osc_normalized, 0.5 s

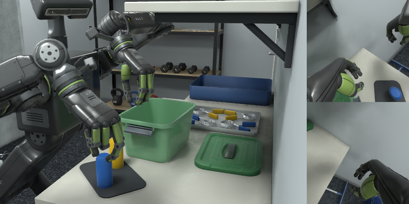R 393 -377 195, -1 0 -100, 100 -10 -1, 24, tips 15 27 124, 23 66 126, 6 66 125, -10 40 66, -22 39 59. L 364 -145 248, -4 -10 -99, -97 25 1, 15, tips 15 -32 124, 23 -62 125, 6 -62 125, -10 -41 65, -21 -39 59. Base. Camera 711 -925 487, -34 90 -28, 94 35 0

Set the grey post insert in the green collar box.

[-0.001, 0.002, 0.001, 0.000, 0.000, 0.000, 0.48, 0.000, 0.000, 0.000, 0.000, 0.000, 0.000, 0.000, 0.000, 0.000, 0.000, 0.000, 0.000, 0.000, 0.000, 0.000, -0.121, -0.104, -0.175, 0.007, 0.017, -0.594, 0.37, -0.002, 0.039, -0.001, 0.000, -0.044, -0.001, 0.000, -0.040, -0.001, 0.000, 0.000, 0.000, 0.000, 0.000, 0.000, 0.000, 0.000, 0.000]
